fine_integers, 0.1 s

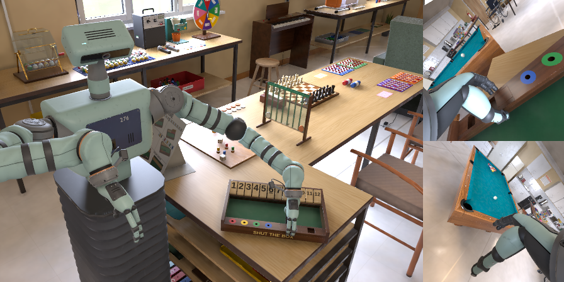R 433 -174 381, 0 0 -100, 100 0 0, 81, tips 13 -10 103, 20 89 104, 5 90 105. L 499 425 41, 0 0 -100, -72 69 0, 45, tips 13 -9 105, 20 -66 105, 6 -68 105. Base. Camera 1026 -456 973, -64 59 -50, 67 74 1
43333,-17383,38148,-22202,-22212,32,8060,1265,-1036,10329,1994,8888,10433,531,8961,10529,49929,42527,4119,-12337,28884,27,4530,1313,-947,10458,2034,-6649,10526,566,-6825,10530,0,0,0

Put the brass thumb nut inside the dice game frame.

43344,-17381,38151,-22201,-22207,43,8060,1258,-1031,10331,2002,8893,10430,538,8962,10528,49534,42842,7022,-11311,29308,22,4435,1315,-1038,10458,2035,-6710,10526,531,-6777,10521,-24,-8,2
